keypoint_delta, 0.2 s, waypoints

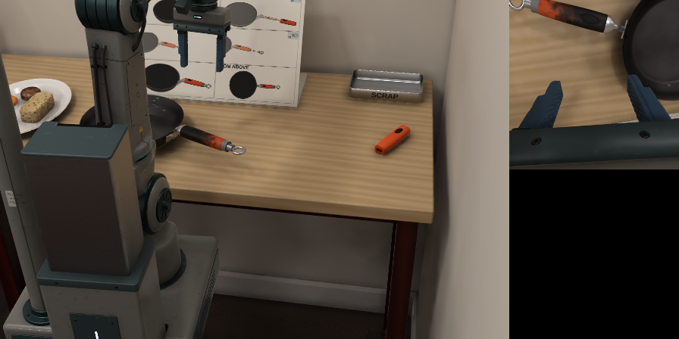R -132 666 1420, -6 99 -11, -96 -3 29, 70. Base. Camera 1723, -2 55 83, 100 3 0

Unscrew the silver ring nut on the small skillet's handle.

R530520491445488449485487481 B500500500
